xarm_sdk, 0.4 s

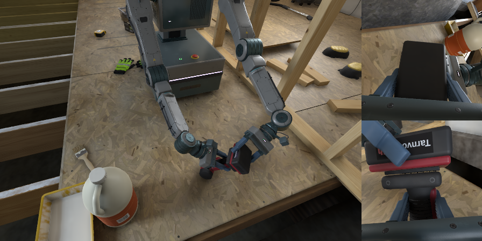R 801 -47 103, 45 77 -45, 84 -54 -8, 40. L 816 -9 160, 19 -81 -55, -53 -56 64, 75. Camera 1085 -377 773, -63 25 -73, 33 94 3
right.set_servo_cartesian([800.8, -47.2, 103.0, -169.5, -63.0, 47.7])
right.set_gripper_position(306)
left.set_servo_cartesian([815.5, -9.1, 160.3, 130.4, -32.2, -11.4])
left.set_gripper_position(579)

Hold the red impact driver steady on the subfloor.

right.set_servo_cartesian([800.1, -47.9, 105.4, -170.7, -63.0, 49.3])
right.set_gripper_position(229)
left.set_servo_cartesian([818.5, 1.0, 182.2, 129.7, -32.2, -11.0])
left.set_gripper_position(849)
